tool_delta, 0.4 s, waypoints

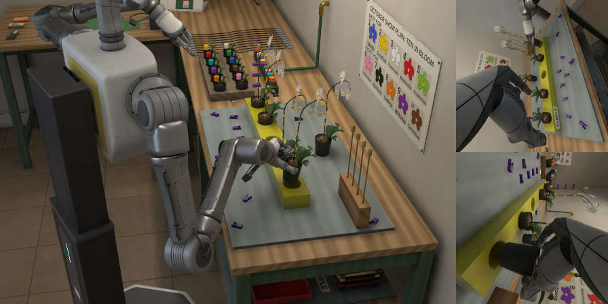R 186 1029 1507, 77 62 14, -17 0 98, 35, tips 14 15 126, 16 85 126, 7 49 68, -11 47 60. L -176 832 1982, 39 86 31, -62 0 79, 55, tips 11 -2 134, 16 -100 135, 7 -47 80, -11 -44 71. Base. Camera 1163, -1 54 84, 100 2 0

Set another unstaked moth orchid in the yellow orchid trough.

R504501503501500500485t499511498i501490499m500499501r501500500 L500499499500500500501t500499500m500500500r500500500 B500500500
